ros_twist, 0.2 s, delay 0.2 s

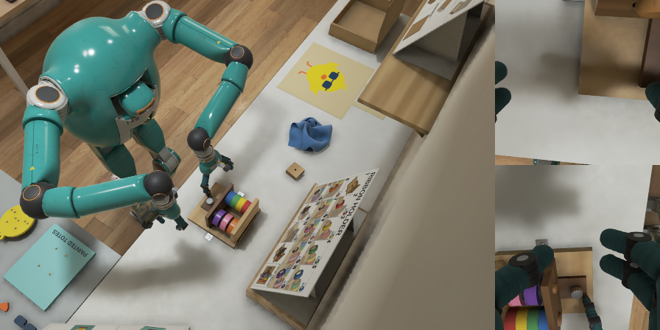R 515 -243 182, 0 0 -100, -100 -7 1, 37, tips 0 -28 145, 12 26 147, -12 26 147. L 485 8 53, 20 9 -97, 9 -99 -8, 110, tips 0 64 145, 12 -63 147, -12 -63 147. Base. Camera 959 -486 1298, -30 42 -86, 80 61 2

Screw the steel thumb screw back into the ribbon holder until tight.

right_twist: {linear: {x: 0.000, y: 0.000, z: 0.000}, angular: {x: 0.00, y: 0.00, z: 0.00}}
right_gripper: {position: 0.037}
right_thumb: {thumb_x: 0.000, thumb_y: 0.000, thumb_z: 0.000}
right_index: {index_x: 0.000, index_y: 0.000, index_z: 0.000}
right_middle: {middle_x: 0.000, middle_y: 0.000, middle_z: 0.000}
left_twist: {linear: {x: 0.056, y: -0.025, z: -0.001}, angular: {x: 0.00, y: 0.00, z: 0.00}}
left_gripper: {position: 0.110}
left_thumb: {thumb_x: 0.000, thumb_y: 0.000, thumb_z: 0.000}
left_index: {index_x: 0.000, index_y: 0.000, index_z: 0.000}
left_middle: {middle_x: 0.000, middle_y: 0.000, middle_z: 0.000}
cmd_vel: {linear: {x: 0.000, y: 0.000}, angular: {z: 0.00}}
